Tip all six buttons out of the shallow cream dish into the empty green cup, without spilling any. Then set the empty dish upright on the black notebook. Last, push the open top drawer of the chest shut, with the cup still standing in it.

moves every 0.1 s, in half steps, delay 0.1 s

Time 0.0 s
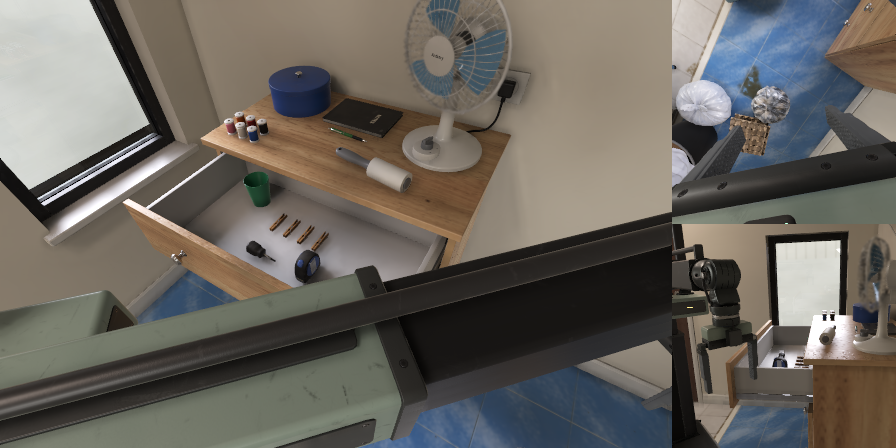C546 R597628301500600500478500597110e573560294

hold
R496500511500496500500
R488500526500488500500
R478500542500480500500
R472500553500474500500
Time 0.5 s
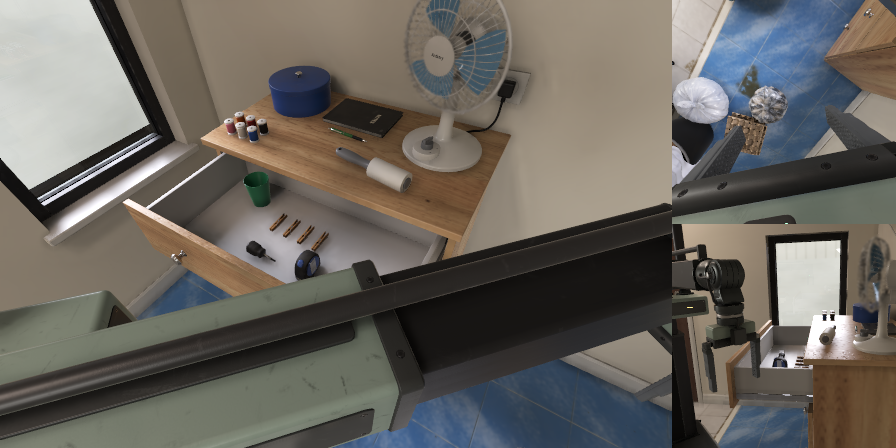C546 R595628305500600500472500596110e572560296

R464500567500466500500
R456500580500460500497
R447500588500456500500
R443500588500454500500
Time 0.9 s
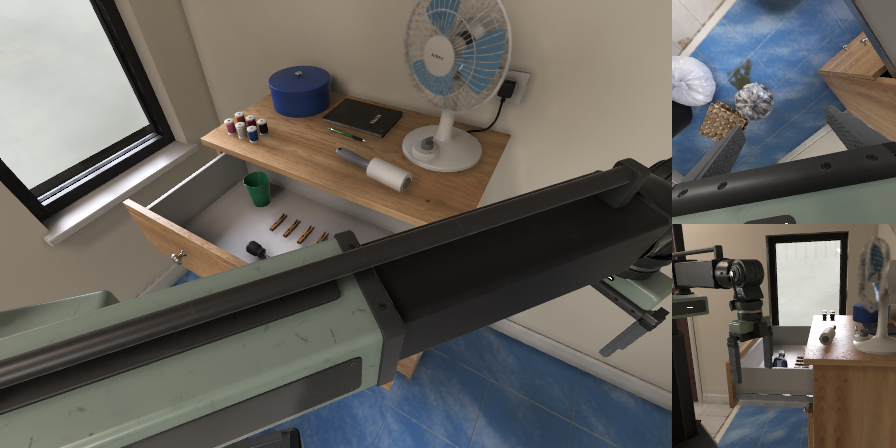C546 R587628320500600500447500585110e564560308

R441500587500454502500
R439500585500452502500
R435500584502452500500
R432500580502454500500
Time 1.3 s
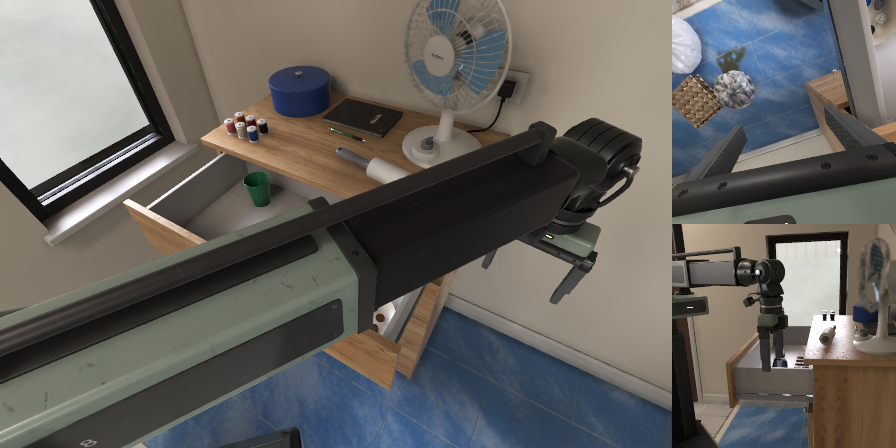C546 R573628339500600500421500561107e553560325

R430500580500452502500
R430500578500452502497
R425500575502452500500
R420500572502450500500
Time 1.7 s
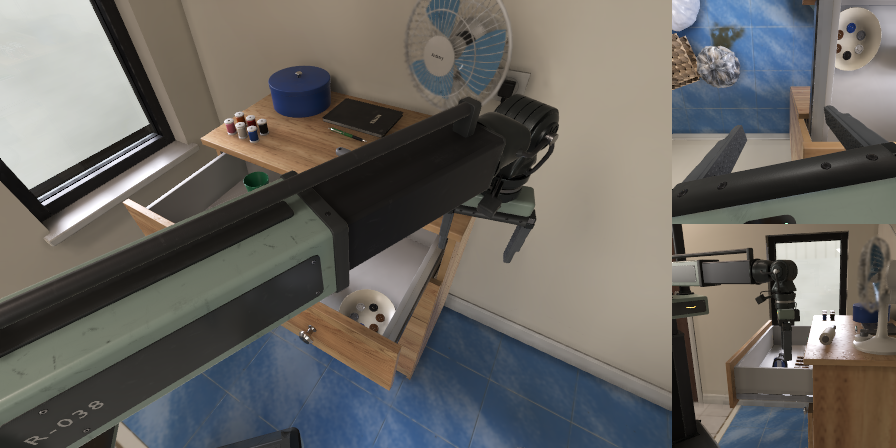C546 R558628356500600500404500529107e539560340

R420500568500450502500
R419500566500452502500
R415500564500452502500
R415500560500450500497
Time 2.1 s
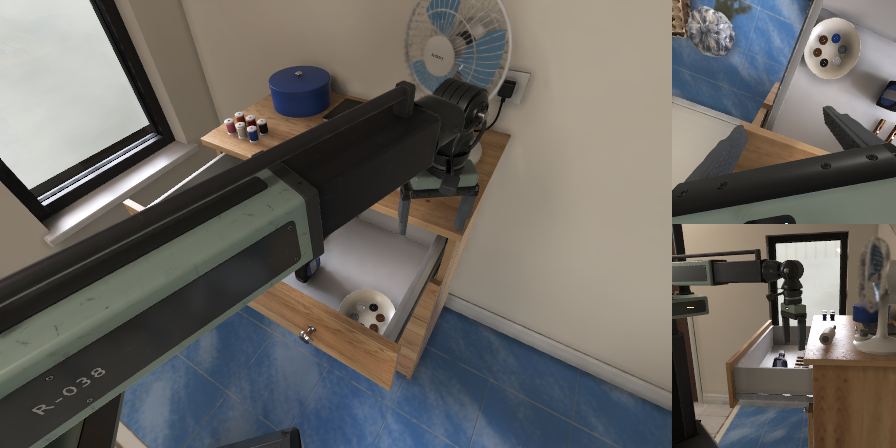C546 R540628371500600500400500491104e523560352

R412500557500450500500
R412500555500450502500
R407500552500448502500
R406500548502450502500
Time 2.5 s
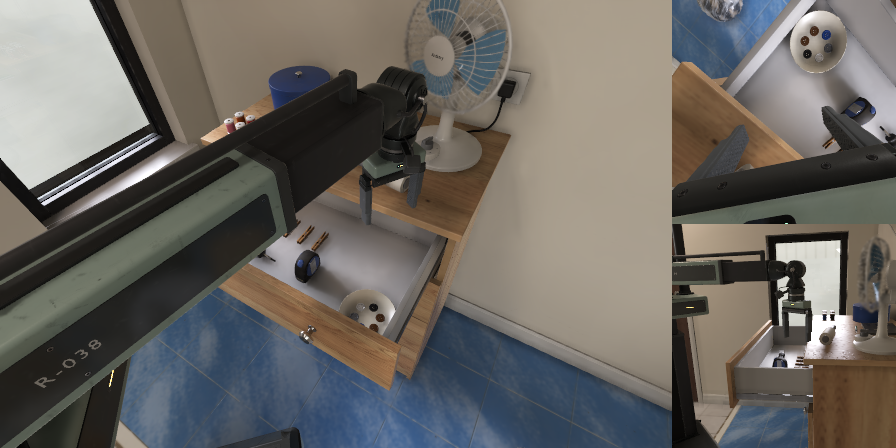C546 R520628383500600500411500454101e506560363

R406500544502450502500
R405500542500448502497
R401500540500446500500
R400500534500448500500
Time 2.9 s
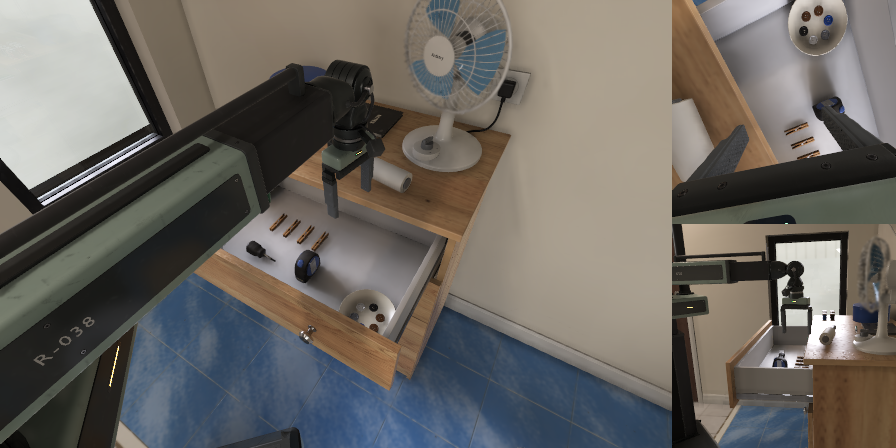C546 R499628393500600500436500423101e488560370

R398500531500448502500
R399500527500446502500
R398500523500446502500
R396500521500446502500
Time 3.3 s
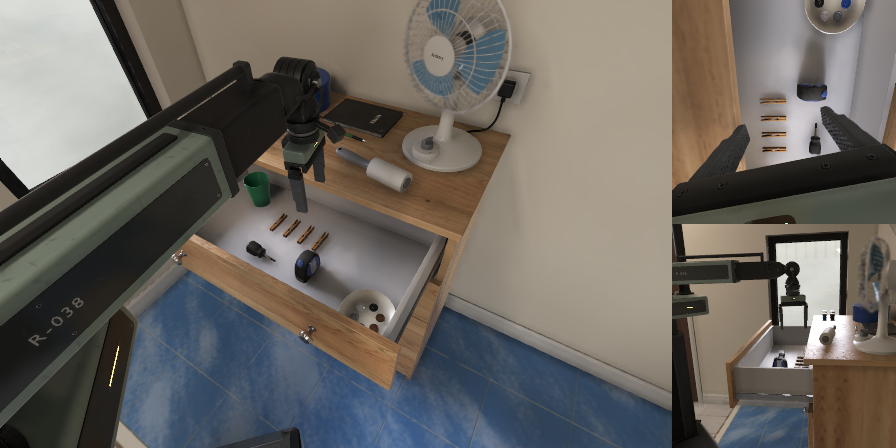C546 R477628399501600500472500404098e469560376

R397500517500446502500
R394500511500444502500
R396500507500444502500
R393500505500444500500
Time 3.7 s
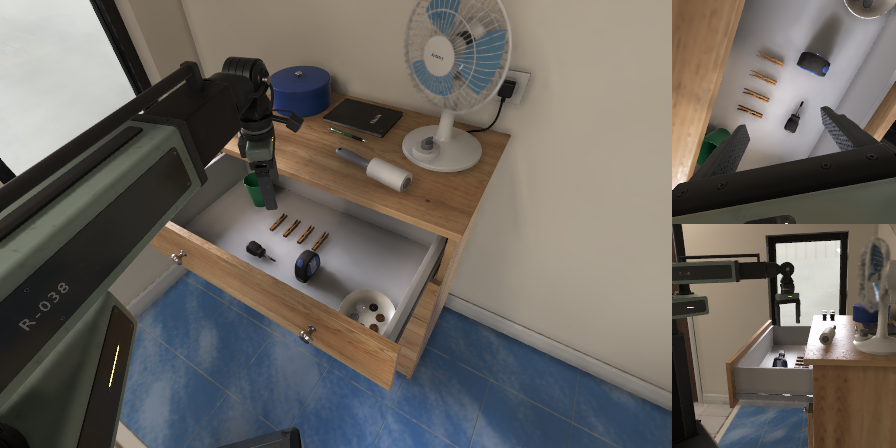C546 R454628402500600500514500401098e449560378

R393500501500444500500
R394500495500444502500
R399500490500444502500
R401500488500444502500
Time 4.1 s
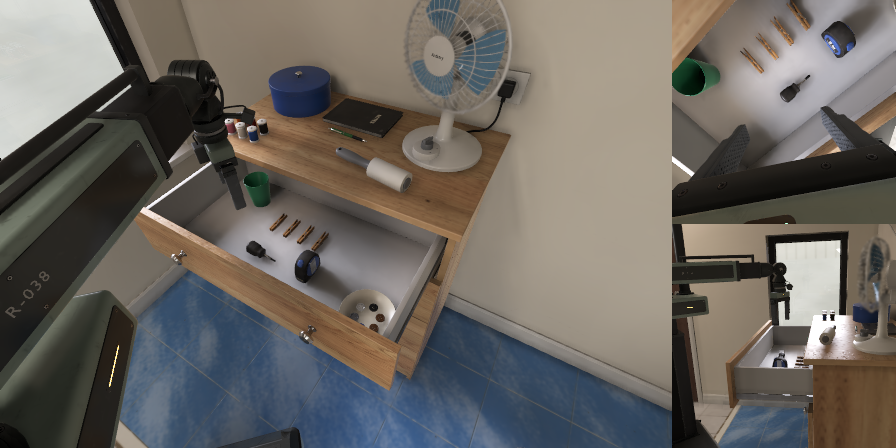C546 R430628402501600500554500416098e429560377

R411500488498450502500
R427500488498458502500
R445500489500468502500
R458500491500478502500
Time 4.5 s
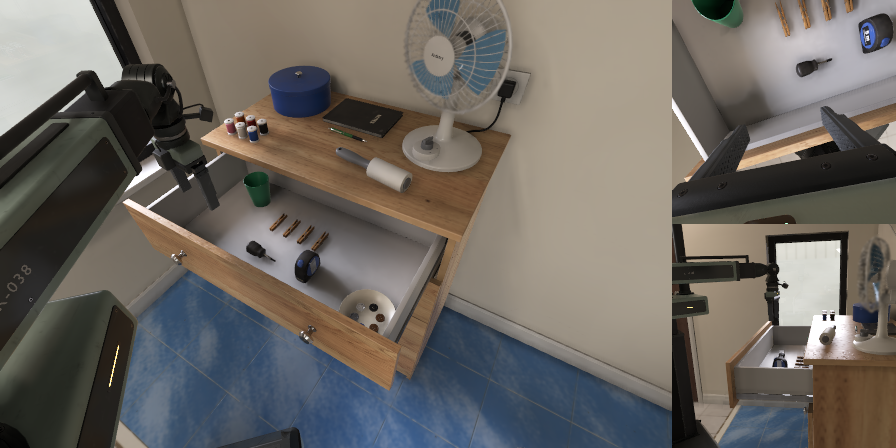C546 R412628399500600500580500440098e413560374

R475500494500486502500
R489500498
hold
R500500500500500500500
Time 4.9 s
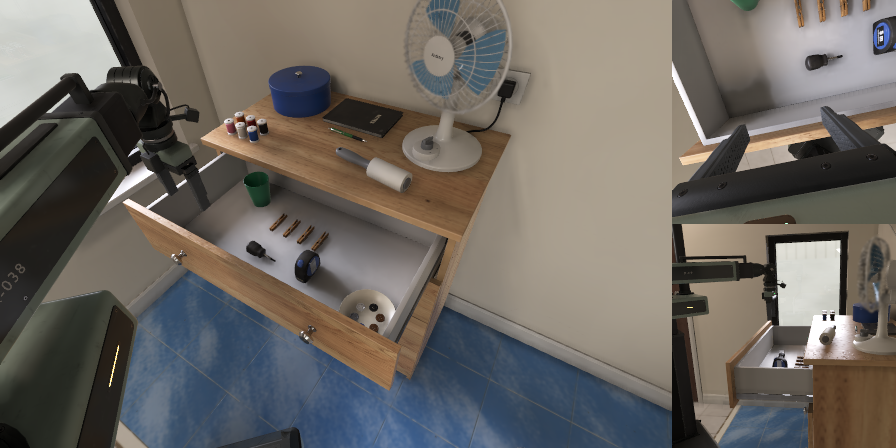C546 R408628398500600500585500448098e409560372

hold
R502504500
R502516500e500516502
R500532500e500532502
R500544500e500542502
R500554500e500544502
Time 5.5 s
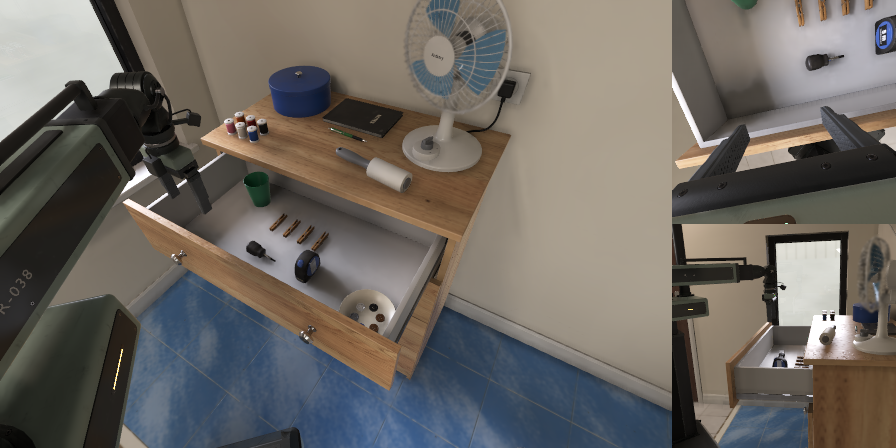C546 R408631397500600500585500448098e409564372

R500556500e500544502
R500556500e500544502
R500558500e500544502
R500554500e500544502
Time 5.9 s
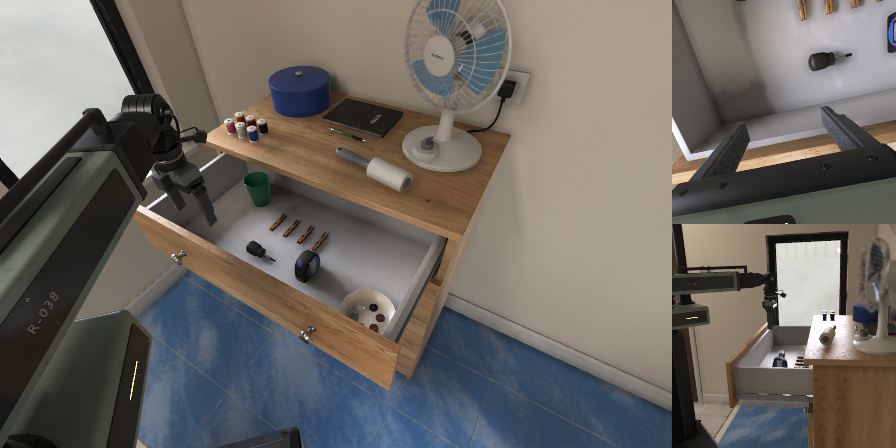C546 R408641398500600500585500448098e409574372

R500556500e500544502
R500552500e500544502
R500544500e500544502
R500526500e500528502
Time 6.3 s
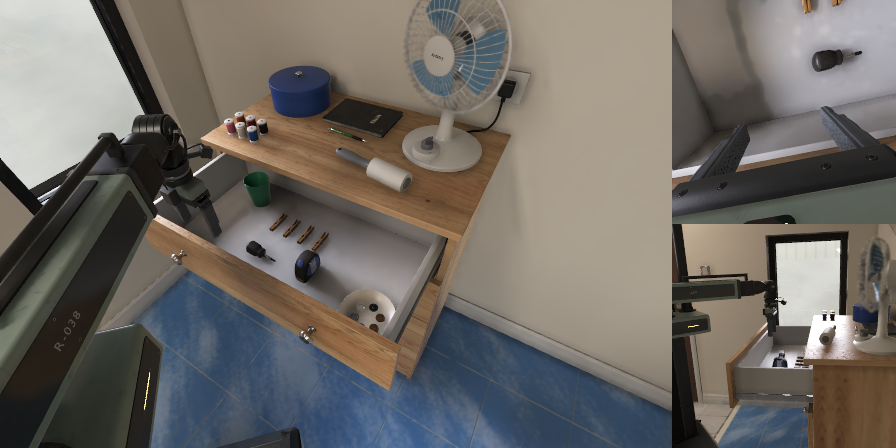C546 R408651398500600500585500448098e409584372

hold
hold
hold
hold
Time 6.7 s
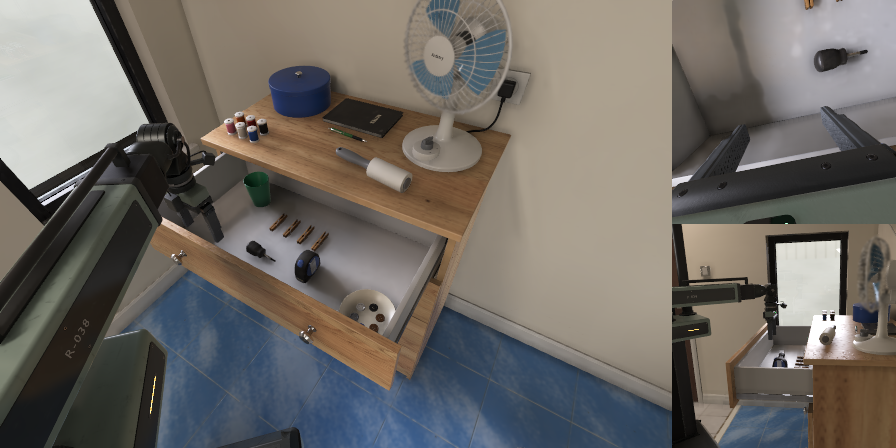C546 R408655398500600500585500448098e409588372

R495500493
R489500484
R486500476
R483500472
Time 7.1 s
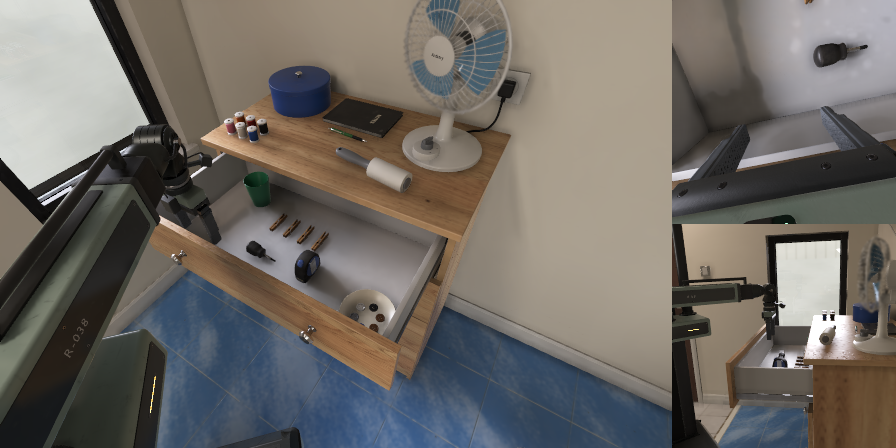C546 R406655395500600500585500448098e408587371

R483500472
R481500469
R475500459
R473498458
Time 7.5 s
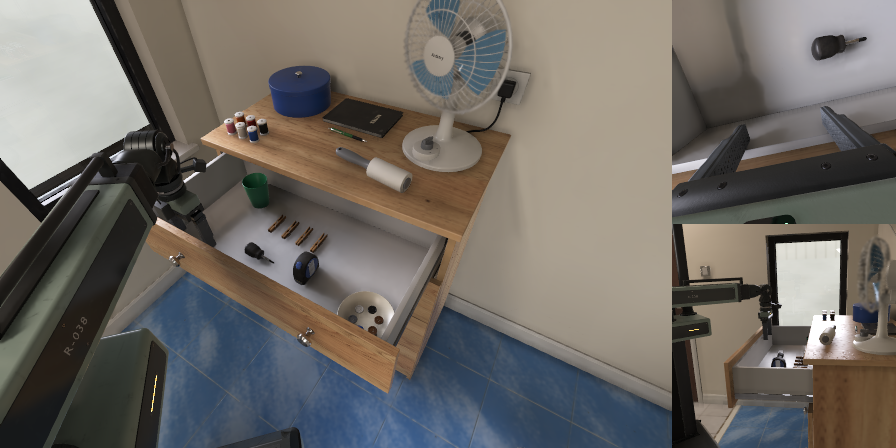C546 R404655391500600501585500447098e406587365

R478498463
R481498469
hold
hold
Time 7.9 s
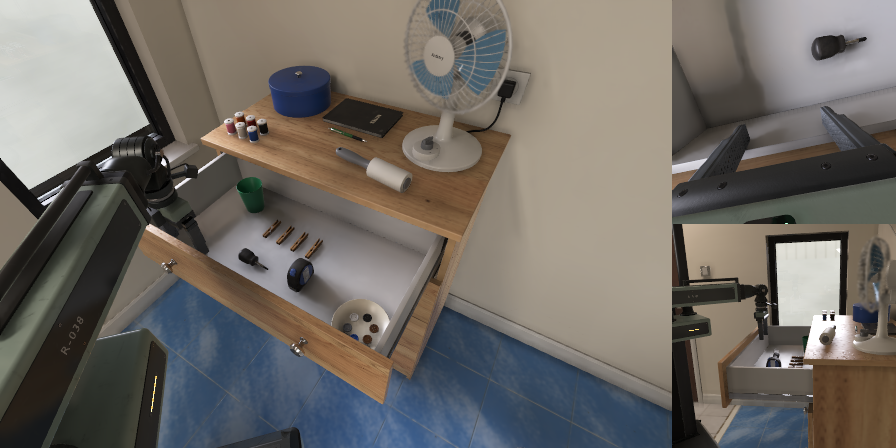C546 R401655386500600501585501447098e403588360

hold
R498498498
R508498511498498498500
R524498533507502493500
R541498554516504485500
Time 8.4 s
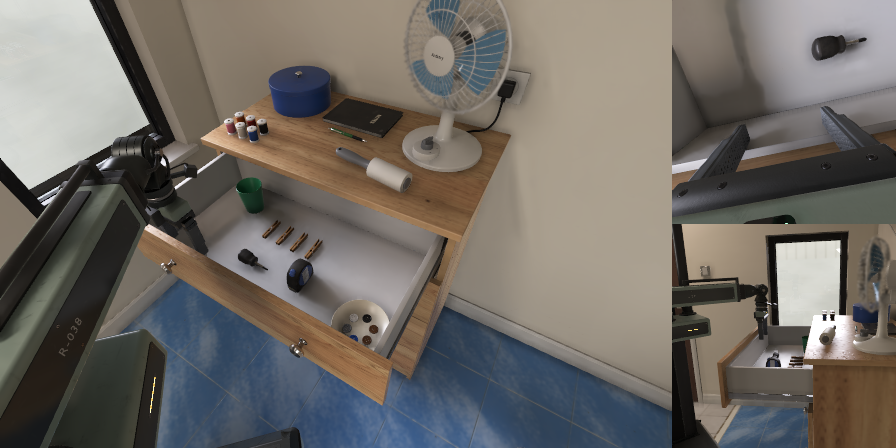C546 R401654387501600500585500447098e403587362

R554492570527506477500
R560482581534508474500
R563470587540506471500
R561460589542504471500
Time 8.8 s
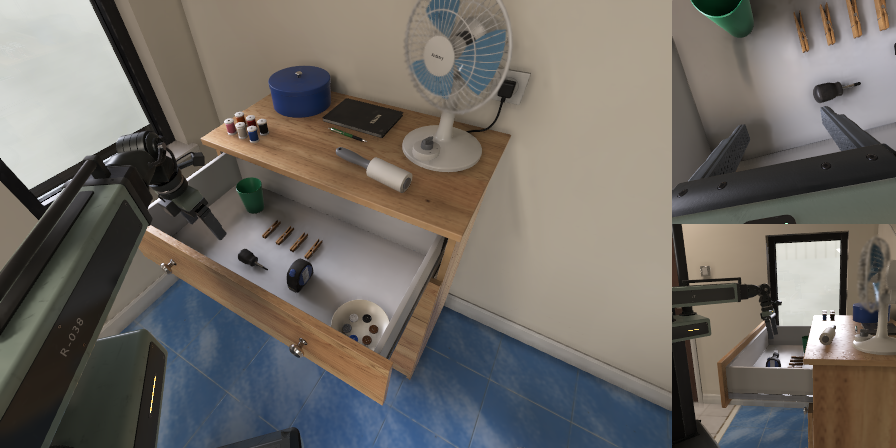C546 R412653401515597517582498443098e404588364

R555450588542502471500
R548442585542498471500
R540432583542496473500
R529428576541494475500
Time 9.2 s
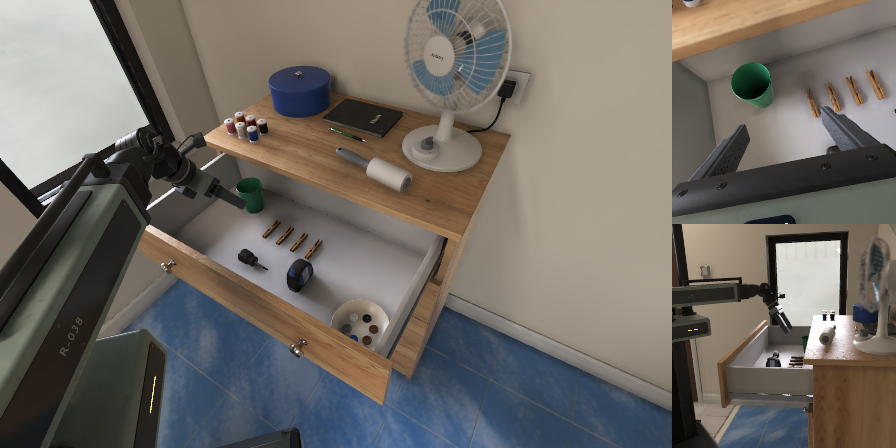C546 R424643420534583544581498441098e403587365

R519432566535492478500
R511440553529490481500
R506454538522492486500
R502468524515494492500
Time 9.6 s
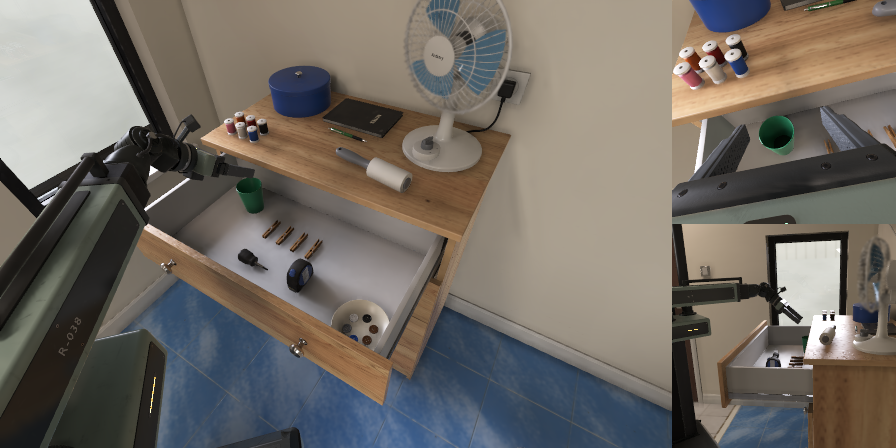C546 R428630434542563565584500445098e402587366

R500482512509498494500
hold
hold
hold
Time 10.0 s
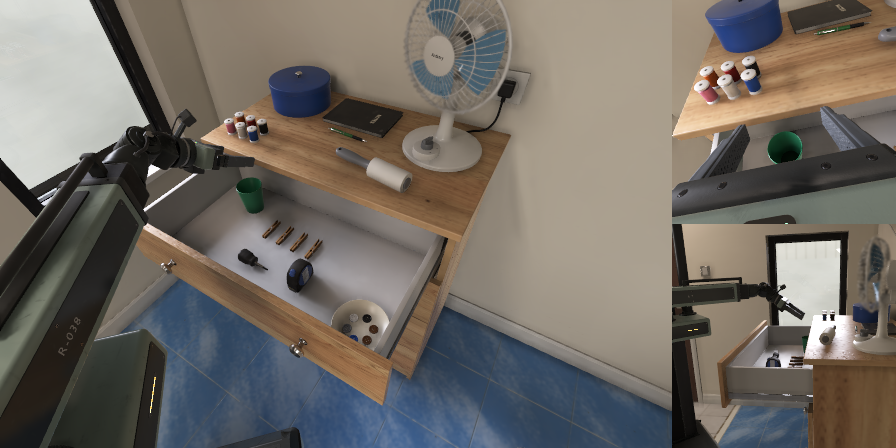C546 R428626438543557570585500447098e402587366

hold
R500508500e502510498
R500522500e502524500
R500538500e502536500
R500550500e502544502
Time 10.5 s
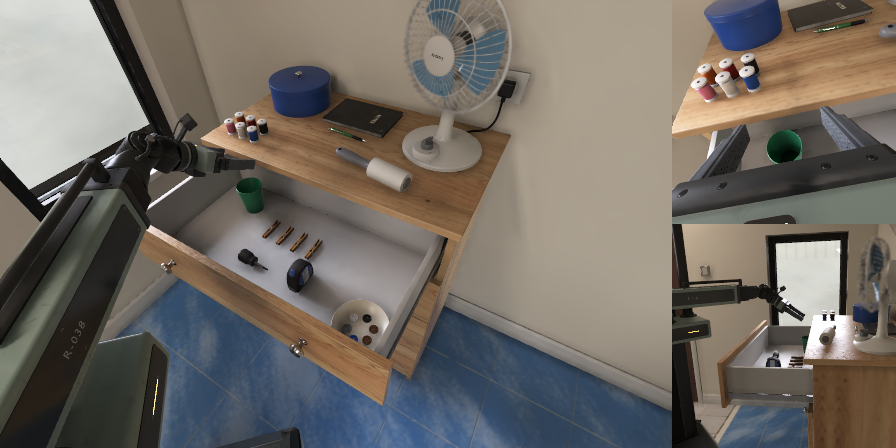C546 R428629438543557570585500447098e402590366

R500558500e503544506
R500554500e503544504
R500550500e502544502
R500550500e502544502
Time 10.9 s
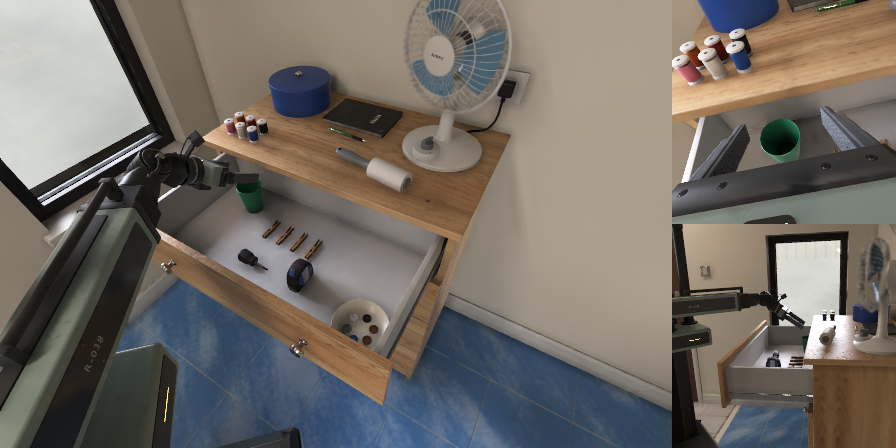C546 R428640438543558569585500447098e402600366

R500552500e502544502
R500550500e502544500
R500544500e500544498
R500534500e499542494
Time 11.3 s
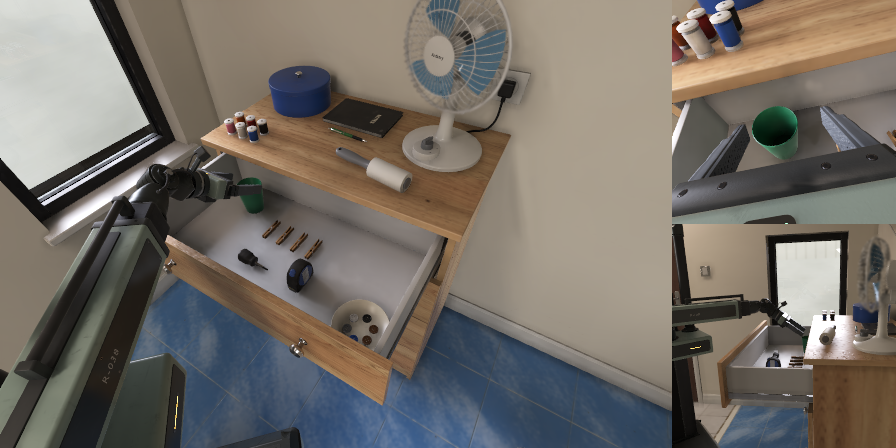C546 R429650438543558569585500447098e402610366

R500518500e499524496
hold
hold
R491496508
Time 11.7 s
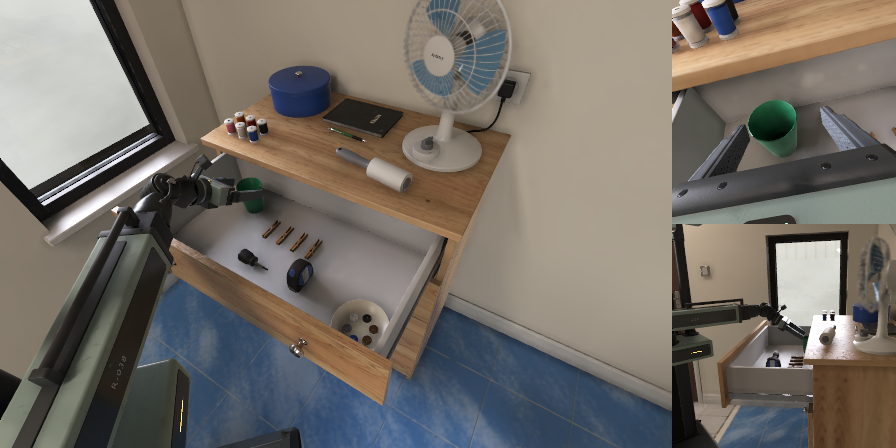C546 R428653438543556570585500447098e402615366

R484496515
R487504518498500500500
R493516519493500505500
R499532520485500510500
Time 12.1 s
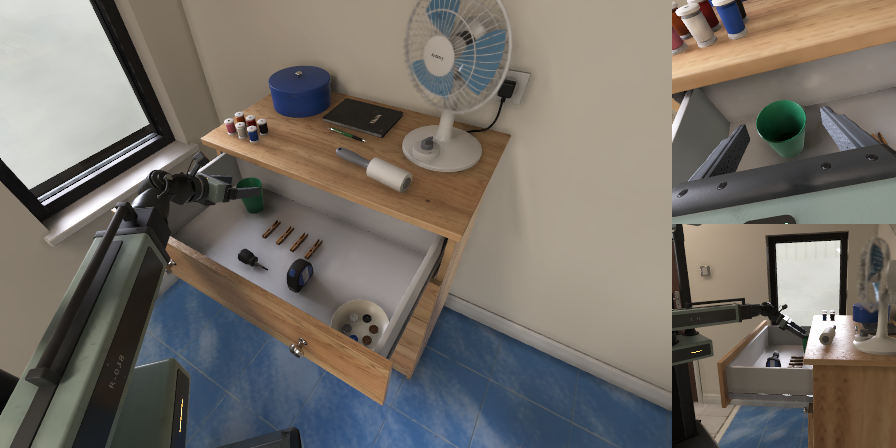C546 R426654441543557569585500447098e400615368

R509540521482500511500
R513540520482500511500
R513534518484500511500
R511524516489500508500
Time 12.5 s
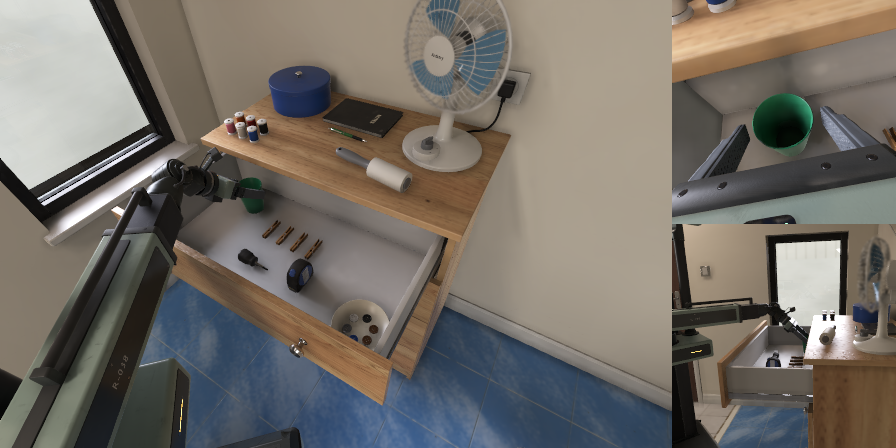C546 R428661445538569561585500447098e403615378

R508514515493500505500
R503508508
hold
hold
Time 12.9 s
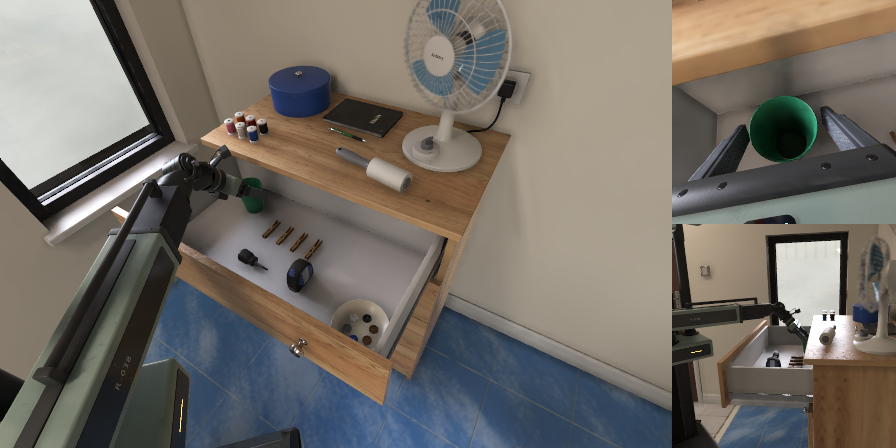C546 R429664448536574557585500447098e406615384

R500500500500500500497
hold
hold
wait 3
R500500500502500500497
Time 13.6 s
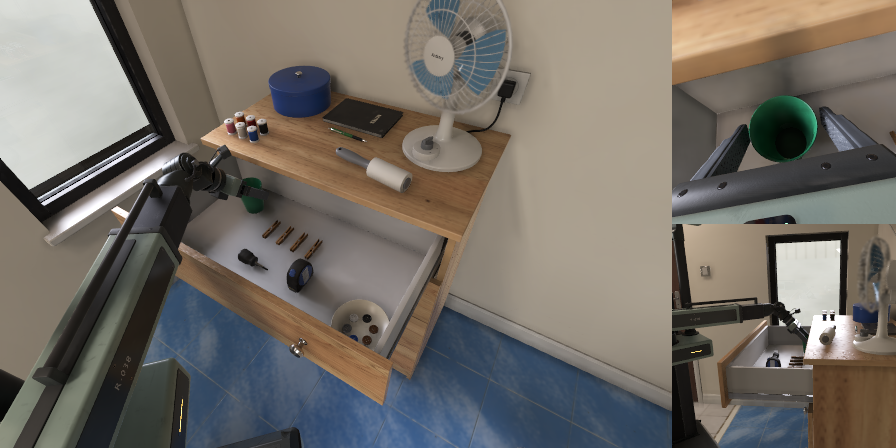C546 R429664448536574557585500447095e406615384

hold
R500500500500500500497
hold
R500500500500500500497
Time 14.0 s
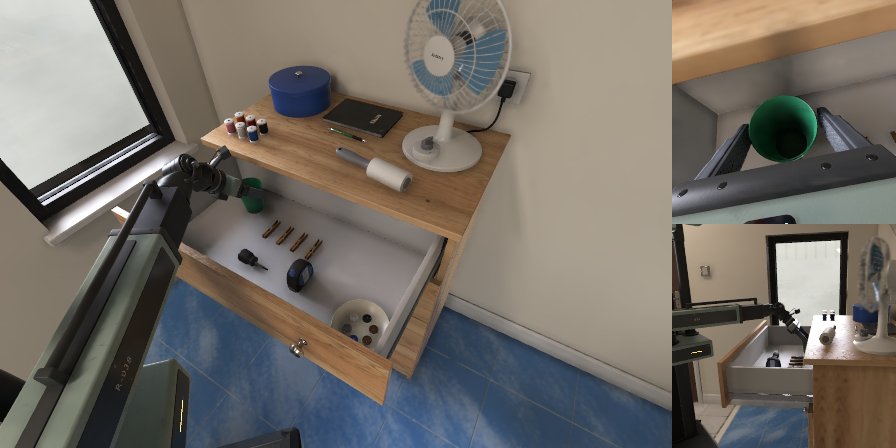C546 R429664448536573558585500447089e406615384

hold
R500500500500500500497
hold
R502500500500500500497
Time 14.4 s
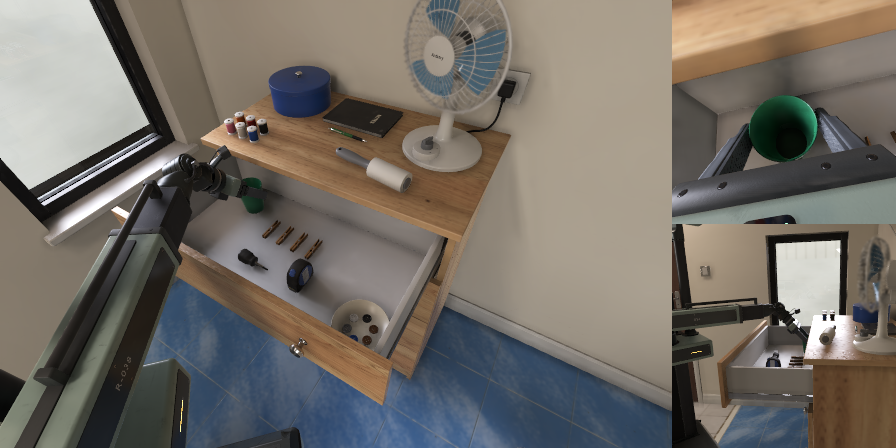C546 R429664448536573558585500447083e406615384

hold
R500498500500500500497
hold
R500500500500500500497
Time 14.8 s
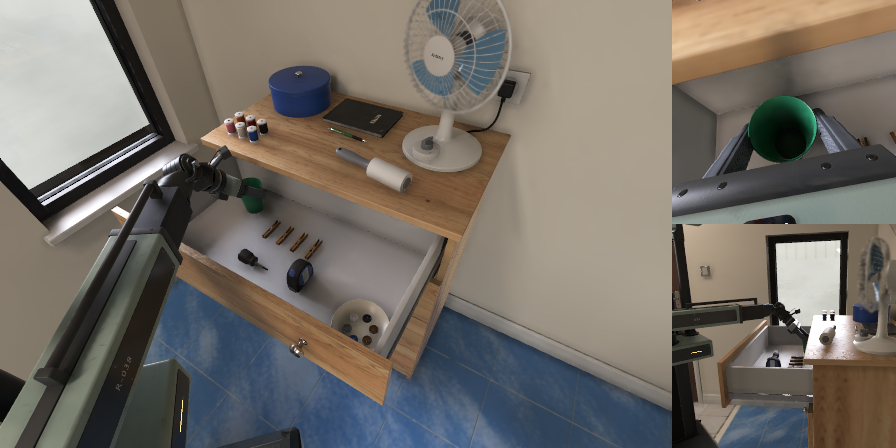C546 R429664448536573558585500447077e407615384

hold
R500500500500500500497
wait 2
R497496496502500498500
R495492493504500497500
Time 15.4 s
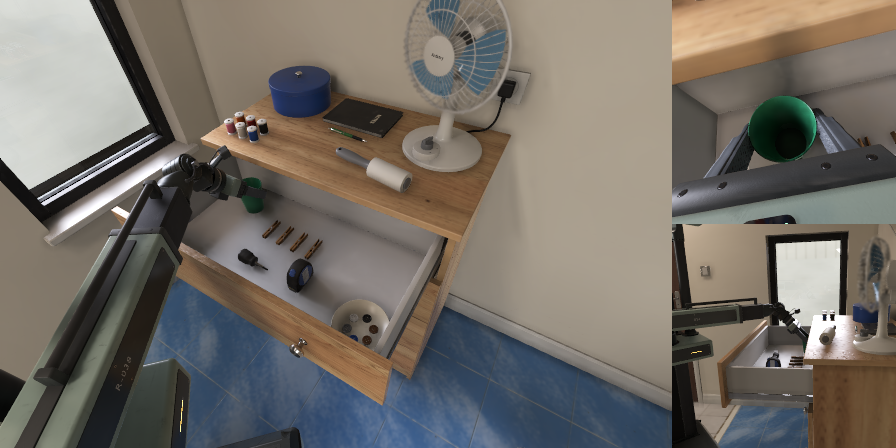C546 R429664448536573558585500447075e406615384

R487492482504500497500
R481496473
R479500469
R481504471496500501500
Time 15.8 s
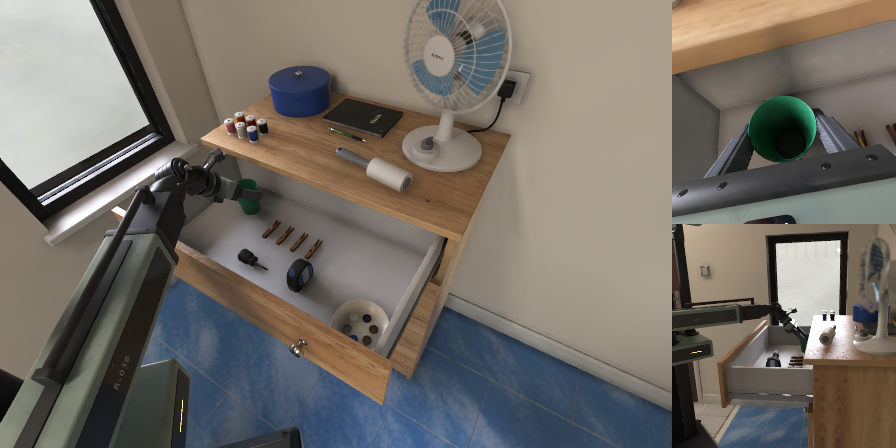C546 R426663444537571560585500447075e404615379

R487508480494500503500
R493508493
R498504498496500503500
hold
